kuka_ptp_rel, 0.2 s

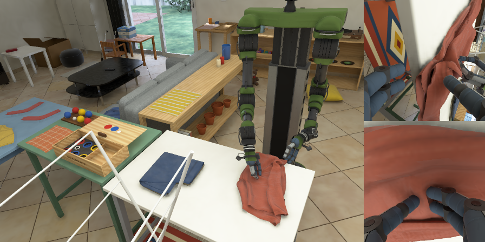R joints -22 23 72 7 -49 -162, 640 65 802, 0 34 -94, -99 -15 -6, 11, tips 0 -15 146, 12 11 145, -12 14 146. L joints 5 -33 104 -42 36 -140, 430 163 797, 80 -26 -53, 51 -17 85, 52, tips 0 35 145, 12 -34 147, -12 -34 146. Torso joints 597. Base. Camera 1736 401 1852, -69 -50 -52, -54 84 -9

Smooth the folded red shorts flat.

R: GRIP(12.0)
L: PTP_REL {A1 -0.97, A2 0.92, A3 -0.43, A4 0.85, A5 -0.98, A6 -0.65}
L: GRIP(52.3)
